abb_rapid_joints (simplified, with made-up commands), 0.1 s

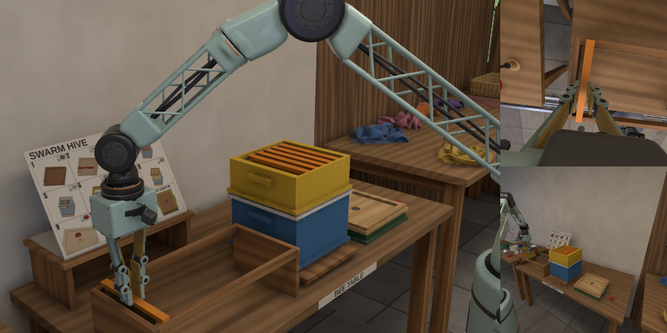R joints -44 48 83 0 49 44, 675 626 178, 0 0 -100, 0 -100 0, 19. Torso joints 85. Base. Camera -290 1264 874, 64 -69 -34, -73 -68 -1
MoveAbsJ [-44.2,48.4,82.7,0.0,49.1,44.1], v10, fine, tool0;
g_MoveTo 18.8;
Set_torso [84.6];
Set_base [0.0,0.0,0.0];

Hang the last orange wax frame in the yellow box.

MoveAbsJ [-44.2,48.1,82.6,0.0,49.4,44.1], v20, fine, tool0;
g_MoveTo 0.0;
